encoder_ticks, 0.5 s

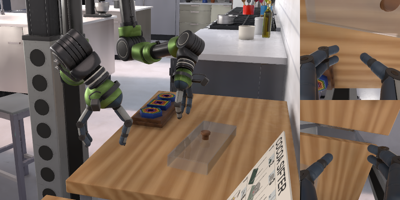R joints 62 -9 124 40 -102 116, 291 -473 967, 0 1 -100, -96 -26 0, 68, tips 0 -43 145, 12 42 147, -12 42 147. L joints -34 2 104 35 -85 122, 398 -66 917, -1 0 -100, -9 -100 0, 41, tips 0 29 145, 12 -29 146, -12 -30 146. Torso joints 715. Base. Camera 653 -1268 1336, -28 91 -29, 96 30 0
2758,1947,3457,2503,891,3363,68,0,-43,145,12,42,147,-12,42,147,1665,2070,3231,2441,1077,3441,41,0,29,145,12,-29,146,-12,-30,146,715,0,0,2048

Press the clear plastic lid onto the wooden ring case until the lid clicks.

2760,1946,3457,2504,890,3363,69,0,-44,145,12,43,146,-12,43,147,1648,2265,2980,2445,1122,3404,46,0,32,146,12,-31,146,-12,-31,146,715,0,0,2048
